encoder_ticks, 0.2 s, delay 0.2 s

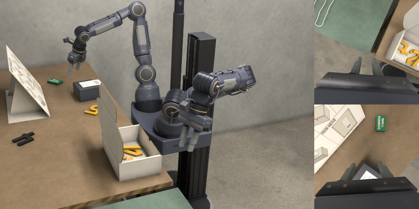R joints 13 2 8 106 -38 59 51, 417 -360 141, 23 -23 -95, -68 -73 2, 68. L joints -37 -43 -55 90 -52 84 -12, 205 604 181, 32 12 -94, 34 -94 0, 30. Torso joints 403. Base. Camera 708 1549 844, -34 -83 -43, -93 37 2
2190,2069,2137,3256,1621,2725,2633,68,1626,1559,1420,3069,1457,3002,1914,30,403,0,0,2048

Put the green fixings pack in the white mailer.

2289,2148,2052,3106,1654,2652,2481,68,1626,1559,1420,3069,1457,3002,1914,30,403,0,0,2048
